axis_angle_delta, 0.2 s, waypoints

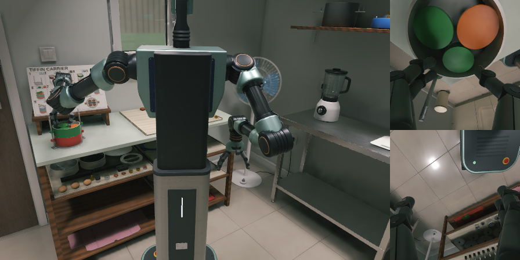R 161 -267 794, 0 0 -100, 0 100 0, 126, tips 0 -75 146, 12 74 147, -12 74 147. L 415 625 932, -19 10 -98, -26 -97 -5, 59, tips 0 39 145, 12 -37 146, -12 -37 146. Base. Camera -985 35 1465, 92 -8 -38, -8 -100 3

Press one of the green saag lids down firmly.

right position: -0.1 -0.1 0.0; rotation: 0.64 -0.74 0.23 0.1; index: 0.0 0.0 0.0; middle: 0.0 0.0 0.0
left position: 0.0 0.0 0.0; gripper: 5.9; thumb: 0.0 0.0 0.0; index: 0.0 0.0 0.0; middle: 0.0 0.0 0.0
base: 0.0 0.0 0.0
